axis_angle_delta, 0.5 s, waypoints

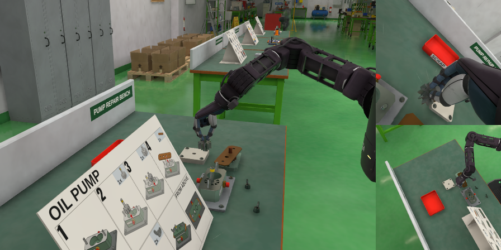R 545 -125 978, 1 0 -100, 100 -2 1, 3, tips 12 31 104, 21 45 105, 5 47 105, -9 34 48, -18 34 43. Base. Camera 353 841 1375, 23 -91 -34, -97 -25 1

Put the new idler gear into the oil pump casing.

position: -4.5 8.4 -1.4; rotation: 0.34 0.87 0.36 0.2; gripper: 0.0; thumb: 0.1 1.0 -0.3; index: -0.2 -0.6 -0.3; middle: 0.0 -0.6 -0.3; ring: 0.0 0.1 -0.1; little: 0.0 0.1 -0.1
base: 0.0 0.0 0.0
